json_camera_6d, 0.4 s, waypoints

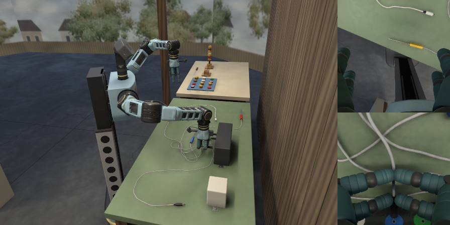R 194 202 1376, 6 89 46, 28 -46 85, 0, tips 19 -6 108, 19 7 108, -19 9 108, -19 -9 108. L 40 -242 1695, 5 88 47, 16 45 -88, 112, tips 19 66 131, 19 -66 131, -19 -66 131, -19 66 131. Base. Camera 853, -5 -88 -47
{"right": {"position": [0.194, 0.202, 1.376], "rotation": [-0.959, -0.078, 0.272, 0.277, -0.456, 0.846], "gripper": 0.000, "thumb": [0.019, -0.006, 0.108], "index": [0.019, 0.007, 0.108], "middle": [-0.019, 0.009, 0.108], "ring": [-0.019, -0.009, 0.108]}, "left": {"position": [0.040, -0.242, 1.695], "rotation": [0.986, -0.115, 0.118, 0.158, 0.453, -0.877], "gripper": 0.112, "thumb": [0.019, 0.066, 0.131], "index": [0.019, -0.066, 0.131], "middle": [-0.019, -0.066, 0.131], "ring": [-0.019, 0.066, 0.131]}, "base": [0.000, 0.000, 0.000]}

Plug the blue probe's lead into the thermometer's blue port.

{"right": {"position": [0.203, 0.203, 1.374], "rotation": [-0.959, -0.076, 0.273, 0.277, -0.457, 0.845], "gripper": 0.000, "thumb": [0.019, -0.002, 0.106], "index": [0.019, 0.001, 0.105], "middle": [-0.019, 0.003, 0.104], "ring": [-0.019, -0.003, 0.104]}, "left": {"position": [0.040, -0.242, 1.695], "rotation": [0.986, -0.116, 0.118, 0.158, 0.452, -0.878], "gripper": 0.112, "thumb": [0.019, 0.066, 0.131], "index": [0.019, -0.066, 0.131], "middle": [-0.019, -0.066, 0.131], "ring": [-0.019, 0.066, 0.131]}, "base": [0.000, 0.000, 0.000]}
